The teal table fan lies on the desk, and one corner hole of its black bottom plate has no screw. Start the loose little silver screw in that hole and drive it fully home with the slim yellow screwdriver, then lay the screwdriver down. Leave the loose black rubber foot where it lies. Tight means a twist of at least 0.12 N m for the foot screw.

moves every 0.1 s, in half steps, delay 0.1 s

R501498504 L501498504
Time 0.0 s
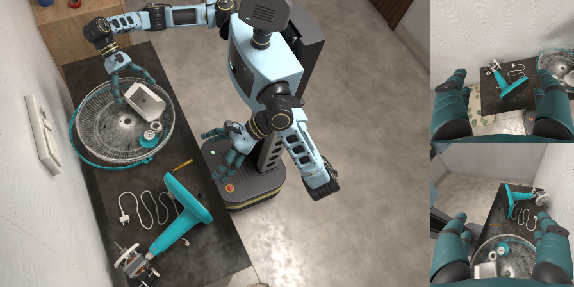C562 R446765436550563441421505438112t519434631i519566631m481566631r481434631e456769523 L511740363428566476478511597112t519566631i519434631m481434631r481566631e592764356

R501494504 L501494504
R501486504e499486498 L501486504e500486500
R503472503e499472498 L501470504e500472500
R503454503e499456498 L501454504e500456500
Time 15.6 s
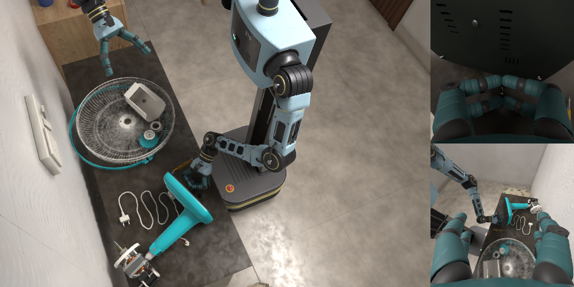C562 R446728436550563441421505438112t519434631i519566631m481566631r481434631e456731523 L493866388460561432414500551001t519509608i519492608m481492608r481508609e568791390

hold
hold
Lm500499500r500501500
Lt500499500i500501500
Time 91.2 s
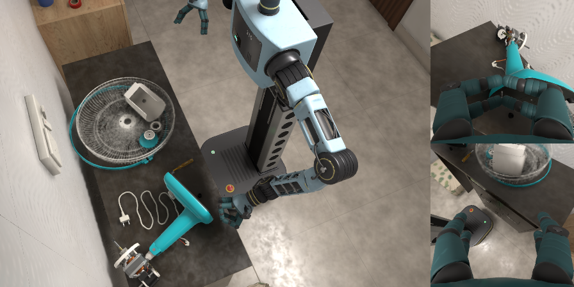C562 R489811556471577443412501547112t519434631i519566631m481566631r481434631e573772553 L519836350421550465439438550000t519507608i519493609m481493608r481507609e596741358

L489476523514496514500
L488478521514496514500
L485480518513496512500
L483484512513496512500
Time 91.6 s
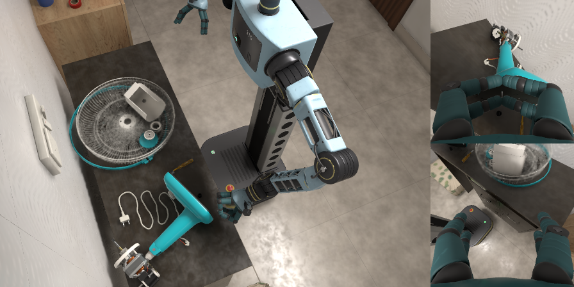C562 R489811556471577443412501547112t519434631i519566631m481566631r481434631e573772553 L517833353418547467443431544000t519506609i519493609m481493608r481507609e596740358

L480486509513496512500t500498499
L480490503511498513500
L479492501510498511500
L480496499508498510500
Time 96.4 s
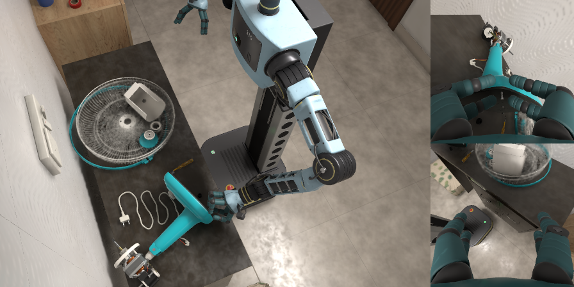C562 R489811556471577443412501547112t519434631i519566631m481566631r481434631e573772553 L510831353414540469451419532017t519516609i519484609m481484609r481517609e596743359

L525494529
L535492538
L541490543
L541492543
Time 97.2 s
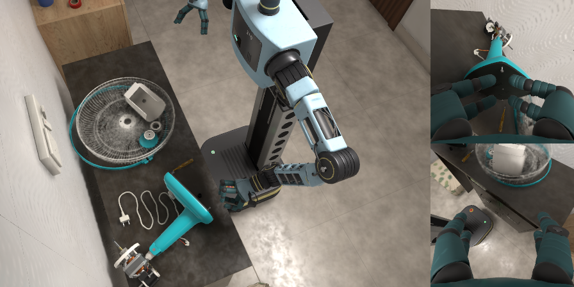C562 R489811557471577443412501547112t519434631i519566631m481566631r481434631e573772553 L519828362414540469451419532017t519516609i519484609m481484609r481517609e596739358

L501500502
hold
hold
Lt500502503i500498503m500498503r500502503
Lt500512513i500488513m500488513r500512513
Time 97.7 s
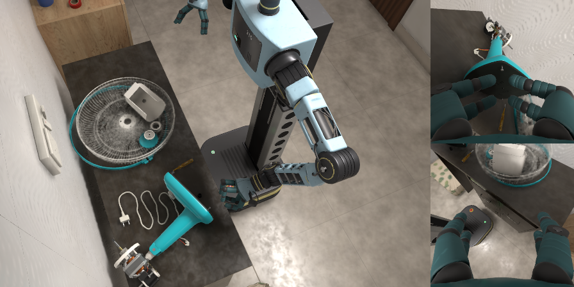C562 R489811556471577443412501547112t519434631i519566631m481566631r481434631e573772553 L520828363414540469451419532017t519517610i519483610m481483610r481517610e596739358

Lt500528520i500470521m500470521r500530521
Lt500539518i500458519m500458519r500542519
Lt500537509i500462510m500462510r500537510
Li500478503m500478503r500522503
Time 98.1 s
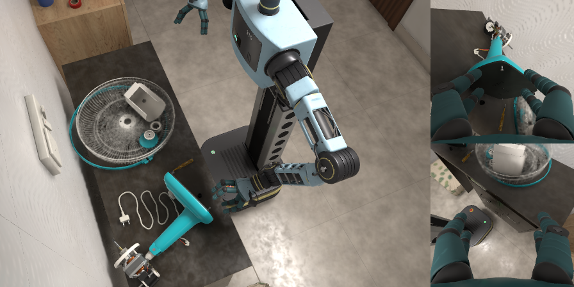C562 R489811556471577443412501547112t519434631i519566631m481566631r481434631e573772553 L520828363414540469451419532082t519550631i519452631m481452631r481549631e596739358

Li500488499m500488499r500512499
hold
hold
L498500513506496504500t500488500i500512500m500511500r500488500
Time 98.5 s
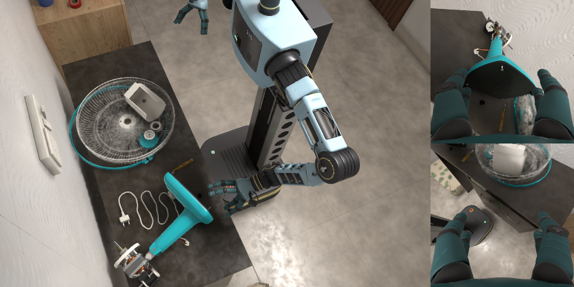C562 R489811556471577443412501547112t519434631i519566631m481566631r481434631e573772553 L520828363414540469451419532112t519566631i519434631m481434631r481566631e596739358

L496500525514490510500i500512500r500488500
L494502543525484517500t500490500i500511500m500511500r500489500
L491502557533480520500t500490499i500510499m500510499r500490499
L488504568541476526500t500489500i500511500m500510500r500489500
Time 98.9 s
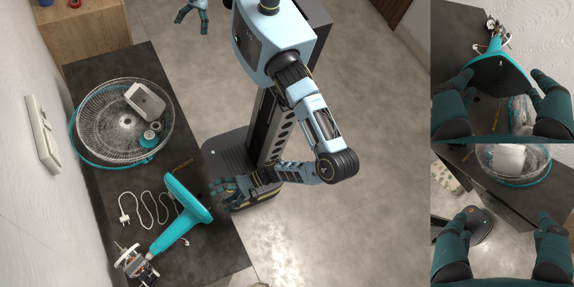C562 R489811556471577443412501547112t519434631i519566631m481566631r481434631e573772553 L519829368413538468455413519088t519552632i519448631m481447632r481553631e598743360

L485506576547472530500t500489500i500511500m500511500r500489500
L483508578550472533500t500489500i500512500m500511500r500488500
L482508579551472535500t500489500i500511500m500511500r500489500
L481510577551474535500t500489500i500511500m500511500r500489500
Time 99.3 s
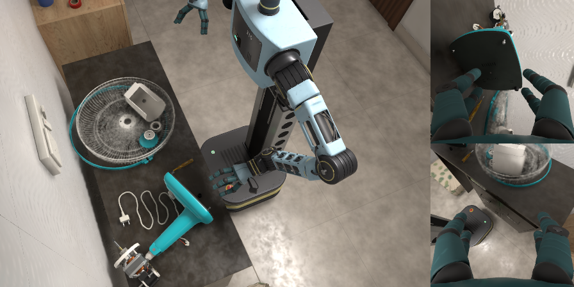C562 R489811557471577443412501547112t519434631i519566631m481566631r481434631e573772553 L517830380413532463470405488061t519538631i519461631m481460631r481539631e601755365

L478512576551474535500t500488500i500512500m500511500r500488500
L476516575551476537500t500488500i500512500m500512500r500488500
L474516571551476537500t500494500i500512500m500512500r500488500e500576559
L472518570551478537500t500495500i500506500m500506500r500494500e494572560
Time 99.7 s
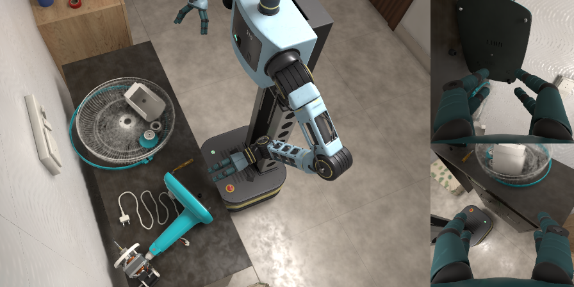C562 R489811557471577443412501547112t519434631i519566631m481566631r481434631e573772553 L513832392413526459492409458034t519524631i519474631m481473632r481526632e603768375

L471520568551478537500i500505500m500506500r500495500e488570562
L471522566550480539500t500494498i500505498m500506498r500495498
L468524565550480539500t500499500i500502500m500503500r500498500
L467526563551482541500m500501500
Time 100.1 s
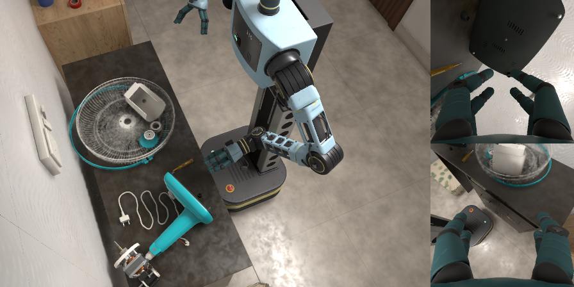C562 R489811557471577443412501547112t519434631i519566631m481566631r481434631e573772553 L509835403413519455517426435025t519520631i519479631m481479631r481521631e601779385

L465528562551482541500
L462530560551484541500i500499500
L461532558551484541500
L458532555551486541500
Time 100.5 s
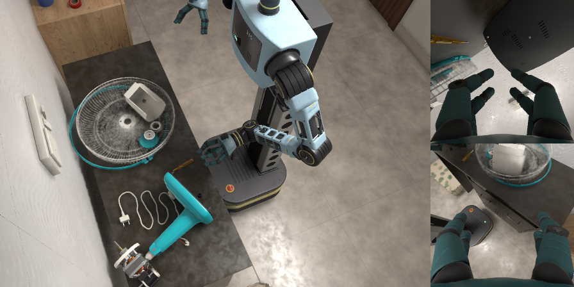C562 R489811557471577443412501547112t519434631i519566631m481566631r481434631e573772553 L503840413414513451539454420027t519522631i519479631m481479631r481521631e596788397

L459534553551488541500
L462532548546490539500
L465528540540492535500
L473524531531494527500
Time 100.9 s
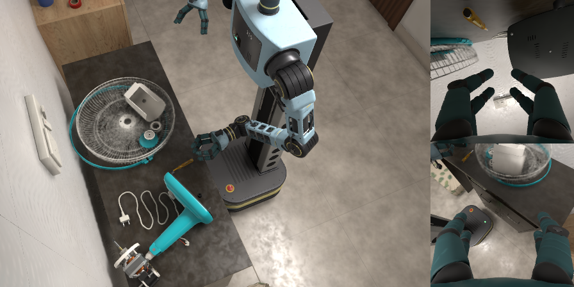C562 R489812557471577443412501547112t519434631i519566631m481566631r481434631e573772553 L497845421415507448551486415027t519522631i519478631m481479631r481521631e588794408

L478518523524496519500
L486510515515498512500
L494504506
hold
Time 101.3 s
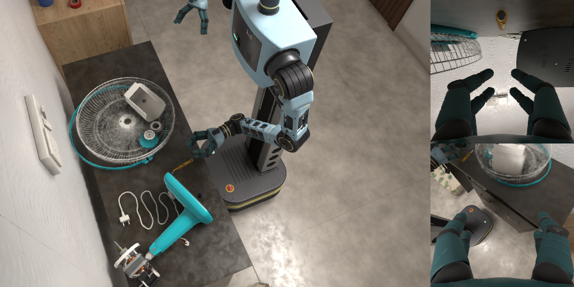C562 R489812557471577443412501547112t519434631i519566631m481566631r481434631e573772553 L494847424416504447553499415027t519522631i519478631m481479631r481521631e583796412

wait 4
L501502497
L503502497
hold
L501502497
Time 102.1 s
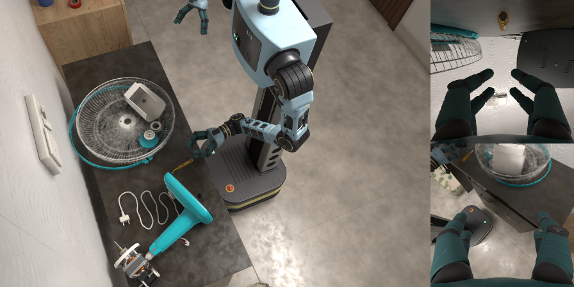C562 R489812557471577443412501547112t519434631i519566631m481566631r481434631e573772553 L495847424415505447553500415027t519522631i519478631m481479631r481521631e584796412

hold
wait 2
L497512497
L494524496502498499500
L489540493
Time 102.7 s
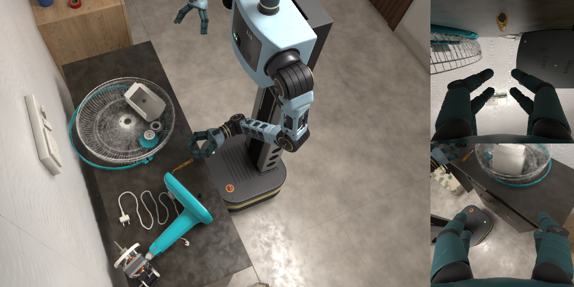C562 R489812557471577443412501547112t519434631i519566631m481566631r481434631e573772553 L495848423415505447553500415027t519522631i519478631m481479631r481521631e583796412

L487552492
L483562489
L480566486
L477558483
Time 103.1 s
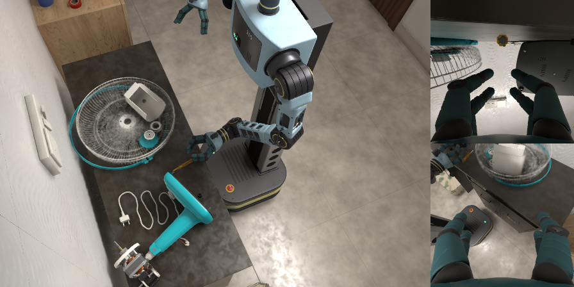C562 R489812557471577443412501547112t519434631i519566631m481566631r481434631e573772553 L492857422416505446554500416027t519522631i519478631m481479631r481521631e575798418

L472544480
L475530483
L480518486
L488510491
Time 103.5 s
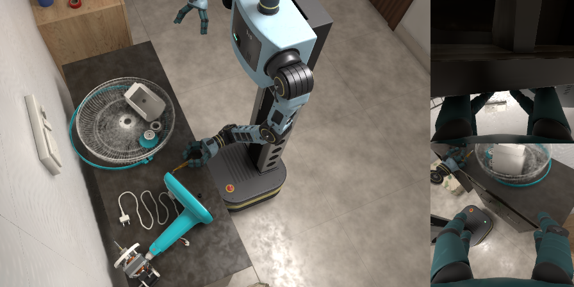C562 R489812557471577443412501547112t519434631i519566631m481566631r481434631e573772553 L488864420416505446554500416027t519522631i519478631m481479631r481521631e567798422

hold
hold
hold
L501502497
L501504497
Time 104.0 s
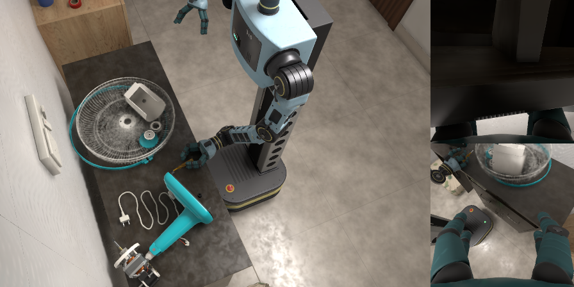C562 R489812557471577443412501547112t519434631i519566631m481566631r481434631e573772553 L487864419416505446554500416027t519522631i519478631m481479631r481521631e566798422

L501506497
L499506498
L499506498
hold
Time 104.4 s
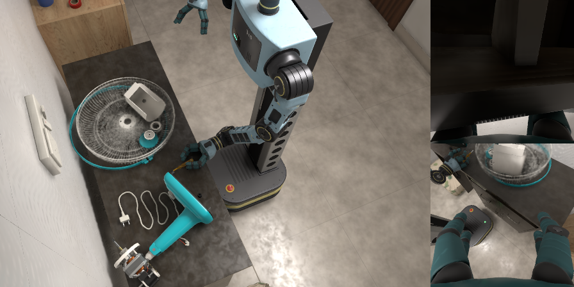C562 R489812557471577443412501547112t519434631i519566631m481566631r481434631e573772553 L487865419416505446554500416027t519522631i519478631m481479631r481521631e565798423

L500506500
hold
L500506500
L501506497
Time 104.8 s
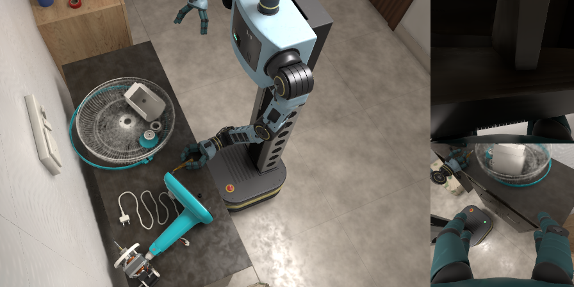C562 R489812557471577443412501547112t519434631i519566631m481566631r481434631e573772553 L487866419416505446554500416027t519522631i519478631m481479631r481521631e563797424

L501506497
L501500497t500500499
hold
hold
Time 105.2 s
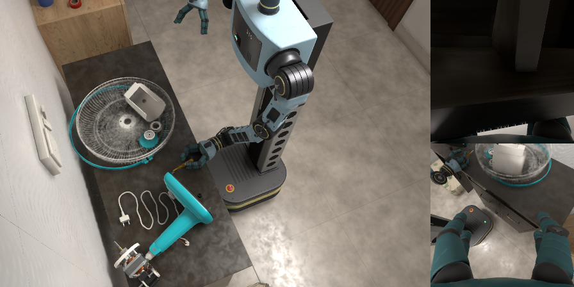C562 R489812557471577443412501547112t519434631i519566631m481566631r481434631e573772553 L487866419416505446554500416027t518522631i519478631m481479631r481521631e564798424

hold
hold
hold
Lt500496501i500505500m500506500r500494500
hold
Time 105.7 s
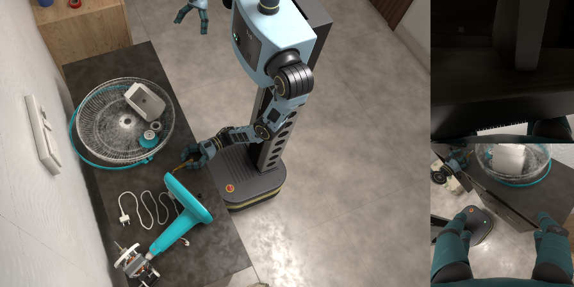C562 R489812557471577443412501547112t519434631i519566631m481566631r481434631e573772553 L487866419416505446554500416027t518521631i519479631m481479631r481520631e564798424

Lt500496500r500494500
Lt500494500i500505500m500506500r500494500
Lt500494500i500505500m500506500r500494500
Li500505500m500506500r500494500
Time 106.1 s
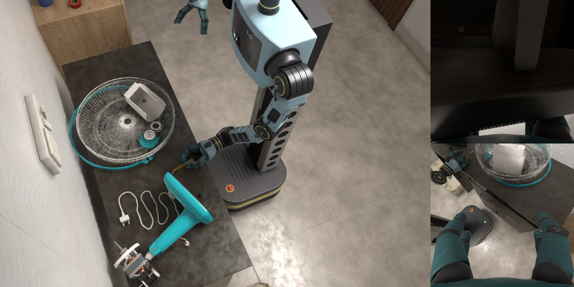C562 R489812557471577443412501547112t519434631i519566631m481566631r481434631e573772553 L487866419416505446554500416015t518515631i519484631m481487631r481513631e564798424

Lt500494500i500506500m500506500r500494500
Lt500494500i500506500m500506500r500494500
Lt500499500i500501500m500506500r500494500
Lt500494497i500510496m500507497r500493497
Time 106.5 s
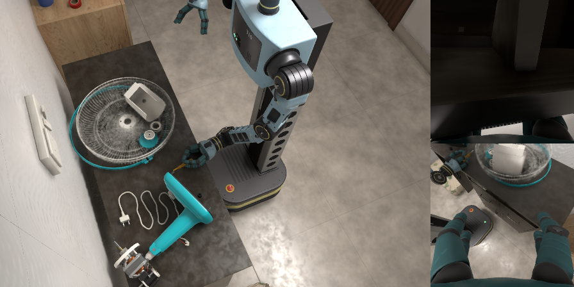C562 R489812557471577443412501547112t519434631i519566631m481566631r481434631e573772553 L487866419416506446554500416011t518512632i519485632m481493632r481507632e564798424

Lt500485492i500524488m500519488r500481488
Lt500477487i500534479m500530479r500470478
Lt500477486i500536476m500531477r500469476
Li500536476r500469477
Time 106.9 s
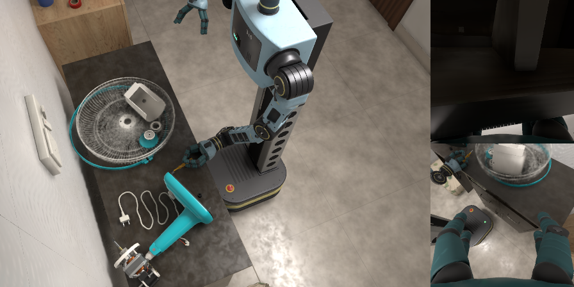C562 R489812557471577443412501547112t519434631i519566631m481566631r481434631e573772553 L487866419416506446554500416007t518510630i519487632m481495630r481505630e564798424

L503498501t501478488i500536477
L508496504
L513490506
L516484509t500483492i500529483m500524484r500476484
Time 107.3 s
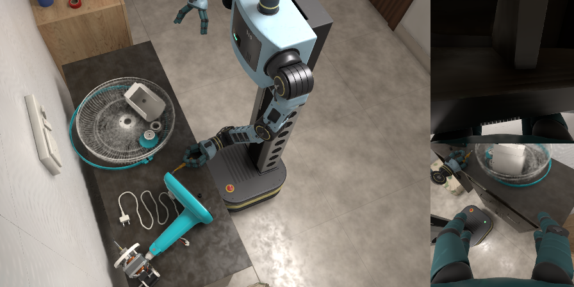C562 R489812557471577443412501547112t519434631i519566631m481566631r481434631e573772553 L488865419416506446554500416007t519509630i519487632m481495630r481504630e565798423

L513480508t500489496i500521490m500516491r500484491
Lt500490497i500520491m500514493r500486493
Lt500490496
Li500519491
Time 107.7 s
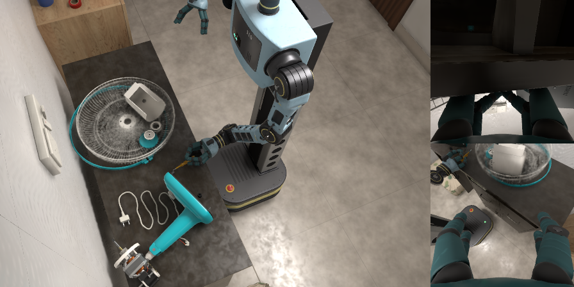C562 R489812557471577443412501547112t519434631i519566631m481566631r481434631e573772553 L489863420416506446554500416008t519511631i519487632m481494630r481505630e569798421

hold
hold
L504488501
L508472504
L513450506
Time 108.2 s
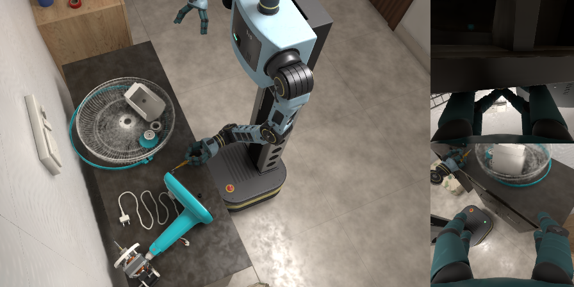C562 R489812557471577443412501547112t519434631i519566631m481566631r481434631e573772553 L490861421416506446554500416008t519511631i519487632m481494630r481505630e571798420

L517432507t500488495i500521490m500516491r500484491
L527414503506498506500t500485493i500525487m500519488r500480488
L537404495517496511500t500483492i501528485m500522486r500477486
L550412484531494521500t500481490i501531482m500525484r500474483
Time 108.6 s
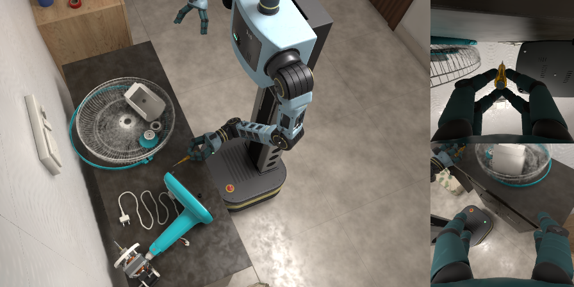C562 R489812557471577443412501547112t519434631i519566631m481566631r481434631e573772553 L493849421416507446555504416008t519510631i519487631m481495630r481505630e582796412

L561430474542492529500t500479489i501534479m500528481r500472480
L567448467549490536500t500477487i501536476m500530478r500469477
L569458460552488539500i501536476
L566464459555486540500i501536476
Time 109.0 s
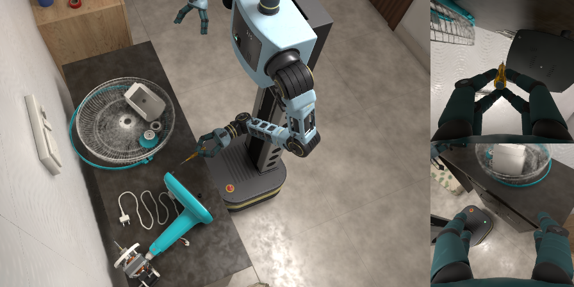C562 R489812557471577443412501547112t519434631i519566631m481566631r481434631e573772553 L503839417418508443556533424007t519510631i519487631m481495630r481505630e593792404

L565466457555486540500i501536476
L562470454553486541500
L560472453552486539500
L557476452552486539500
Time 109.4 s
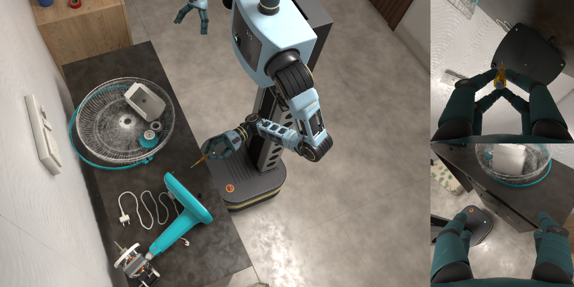C562 R489812557471577443412501547112t519434631i519566631m481566631r481434631e573772553 L514834410420509440550565443007t519510631i519487631m481495630r481505630e601786397

L555478451553486541500
L552480449551486541500
L549482446551484541500
L546486445551484541500
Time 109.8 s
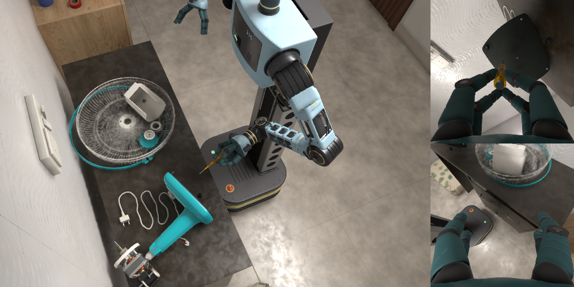C562 R489811557471577443412501547112t519434631i519566631m481566631r481434631e573772553 L522831401423511437537588470007t519510631i519487631m481495630r481505630e606779390

L544488444549484542500
L541490443549484542500
L539492442549484542500t500478488i501536475
L535494438549484542500
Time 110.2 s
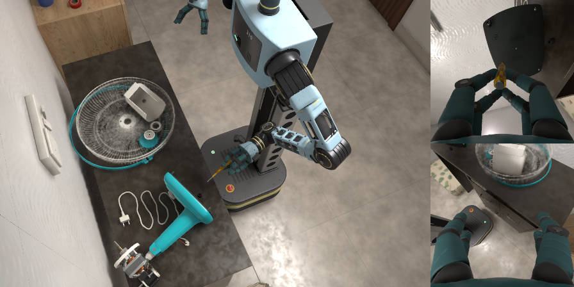C562 R489811557471577443412501547112t519434631i519566631m481566631r481434631e573772553 L529829392426512434517599499007t519510631i519487631m481495630r481505630e608773384

L533496437547484543500i501536476
L527498439545484541500
L523500441541484538500
L507502442535488532500i501536476
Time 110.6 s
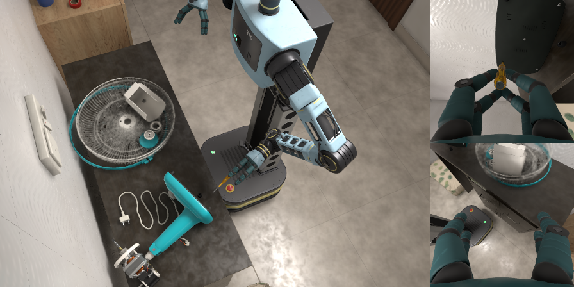C562 R489811557471577443412501547112t519434631i519566631m481566631r481434631e573772553 L534829383428513432496597523007t519510631i519487631m481495630r481505630e609768380

L493504445525490523500i501536476
L484506455515494514500i501536476
L482506466t499480490i502533479m500527481r500472481
L487504481t499486494i502526486m500520488r500480488
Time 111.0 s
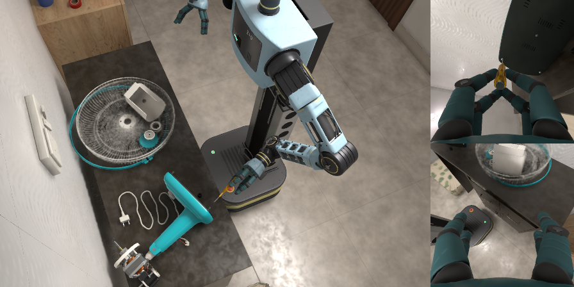C562 R489811557471577443412501547112t519434631i519566631m481566631r481434631e573772553 L533829375430514430483592536007t519510631i519487631m481495630r481505630e608765377

Lt500491497i502520491m500514493r500486493
L497500497t500490496i502520491
Li502519491
Li502519490
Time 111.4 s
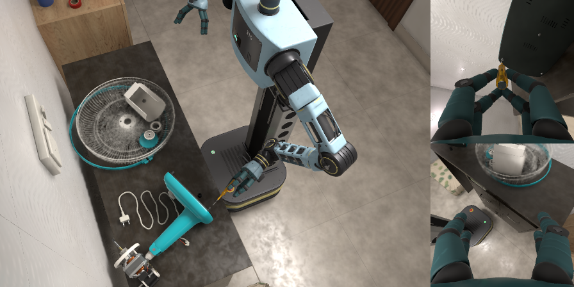C562 R489811557471577443412501547112t519434631i519566631m481566631r481434631e573772553 L532830373430514430482591537008t518511631i519487631m481494630r481505630e608765376

Li502519490
Li502519490
Li502519491
L499498503i502519491
